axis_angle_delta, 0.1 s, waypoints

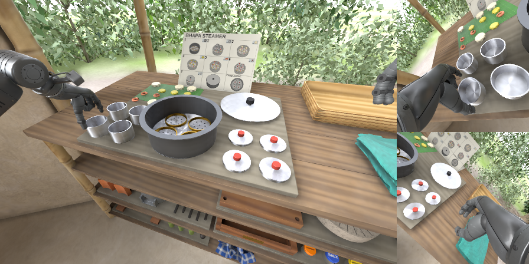R 455 -326 243, -1 0 -100, 100 0 -1, 33, tips 15 23 124, 23 71 125, 7 71 125, -10 40 66, -21 39 59. L 627 410 81, 0 0 -100, -100 -1 0, 60, tips 15 4 124, 15 -98 125, 6 -43 75, -10 -40 66, -21 -39 60. Base. Camera 191 6 381, 77 6 -63, 6 -100 -1

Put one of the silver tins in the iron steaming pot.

right position: 0.1 0.1 -0.1; rotation: 0.47 -0.88 -0.01 0.6; gripper: 3.3; thumb: 0.0 -0.1 0.0; index: 0.1 0.0 0.1; middle: 0.0 0.0 0.1; ring: 0.0 -0.1 0.0; little: -0.1 0.0 0.0
left position: 0.0 -0.1 -1.4; rotation: -0.01 -0.13 -0.99 0.7; gripper: 6.0; thumb: 0.0 0.0 0.0; index: 0.0 0.0 0.0; middle: 0.0 0.0 0.0; ring: 0.0 0.1 0.1; little: 0.0 0.0 -0.1
